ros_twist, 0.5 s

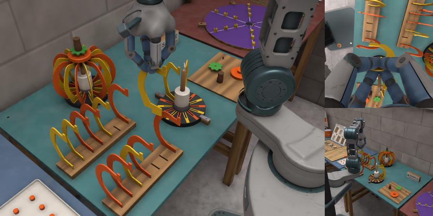R 455 -25 322, 1 1 -100, 56 -83 0, 5, tips 0 -11 157, 11 0 157, 0 13 156, -12 0 157. Base. Camera 249 542 748, 22 -70 -69, -95 -30 1

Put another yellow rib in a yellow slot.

twist: {linear: {x: 0.057, y: -0.228, z: 0.007}, angular: {x: -0.02, y: 0.00, z: 0.64}}
gripper: {position: 0.000}
thumb: {thumb_x: 0.000, thumb_y: 0.000, thumb_z: 0.000}
index: {index_x: 0.000, index_y: 0.000, index_z: 0.000}
middle: {middle_x: 0.000, middle_y: 0.000, middle_z: 0.000}
ring: {ring_x: 0.000, ring_y: 0.000, ring_z: 0.000}
cmd_vel: {linear: {x: 0.000, y: 0.000}, angular: {z: 0.000}}
